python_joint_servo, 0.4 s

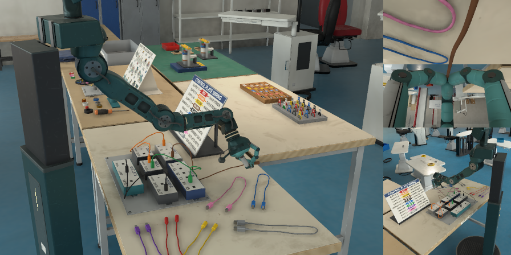R joints 19 42 50 -34 -78 -46, 658 -263 881, 58 -19 -79, 65 70 31, 2, tips 0 -10 136, 10 6 136, -5 3 133. Torso joints 707. Base. Camera -604 -1476 1744, 57 73 -37, 79 -61 0
arm.servo_j([0.334, 0.735, 0.867, -0.600, -1.370, -0.809])
arm.gripper.move(0.002)
arm.move_thumb(0.000, -0.010, 0.136)
arm.move_index(0.010, 0.006, 0.136)
arm.move_middle(-0.005, 0.003, 0.133)
torso.move(0.707)
base.move(0.000, 0.000, 0.000)

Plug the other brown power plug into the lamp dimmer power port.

arm.servo_j([0.334, 0.732, 0.876, -0.599, -1.375, -0.812])
arm.gripper.move(0.000)
arm.move_thumb(0.000, -0.005, 0.133)
arm.move_index(0.004, 0.003, 0.131)
arm.move_middle(-0.003, 0.001, 0.132)
torso.move(0.752)
